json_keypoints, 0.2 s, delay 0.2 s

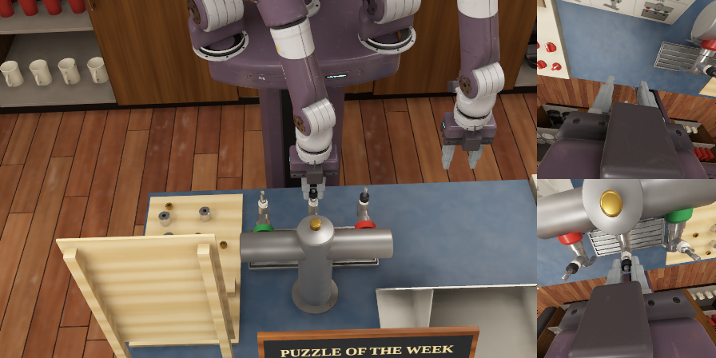R 385 10 271, -1 -1 -100, 0 -100 1, 19. L 352 316 317, -1 0 -100, -1 -100 0, 44. Base. Camera 1235 -33 1326, -64 -4 -76, 0 100 -5
{"right": {"points": [385.7, 10.4, 391.0, 384.8, 29.1, 270.9, 384.9, -9.9, 271.1]}, "left": {"points": [353.3, 315.7, 437.1, 352.1, 284.0, 317.1, 352.8, 347.7, 317.2]}, "base": [0.0, 0.0, 0.000]}

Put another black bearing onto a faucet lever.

{"right": {"points": [385.6, 10.3, 380.7, 384.7, 19.7, 260.6, 384.8, -0.3, 260.7]}, "left": {"points": [353.2, 315.5, 437.1, 352.0, 283.9, 317.1, 352.8, 347.6, 317.2]}, "base": [0.0, 0.1, 0.000]}
